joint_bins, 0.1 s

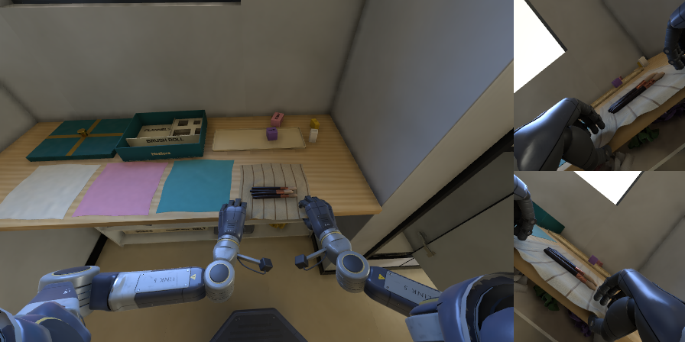R joints 93 55 -143 118 -54 -43 99, 433 -179 846, 60 9 -80, 79 11 60, 24, tips 15 28 124, 21 67 125, 4 66 125, -13 65 122, -28 67 109. L joints 47 41 -130 110 -47 -77 94, 435 27 846, 62 -9 -78, -77 11 -63, 27, tips 15 -25 124, 21 -68 125, 4 -67 125, -13 -66 121, -28 -67 109. Torso joints 556. Base. Camera 111 -5 1416, 67 -4 -74, -5 -100 0

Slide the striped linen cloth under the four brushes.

129 128 127 128 127 128 128 49 128 129 128 128 126 128 128 126 128 128 127 128 128 127 128 128 128 127 128 128 127 128 51 128 127 128 128 129 128 128 129 128 128 129 128 128 129 128 128 128 128 128
